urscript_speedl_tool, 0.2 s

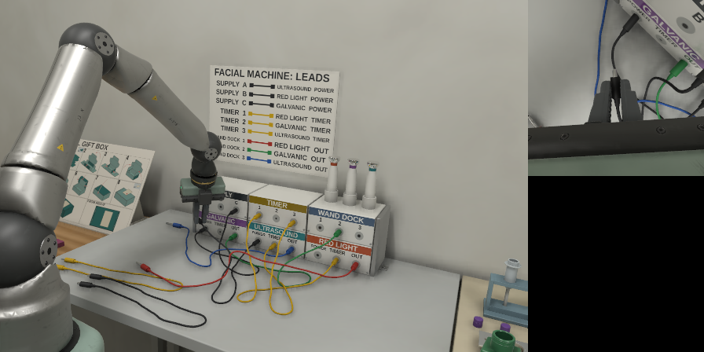R -157 415 1135, -10 95 30, 94 0 34, 11. Base. Camera 509, 1 25 97, 100 -4 0

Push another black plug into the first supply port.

speedl(in_tool([0.061, -0.005, -0.010, -0.25, 0.00, 0.62]), a=5)
rq_move(255)
set_base([0.000, 0.000, 0.00])
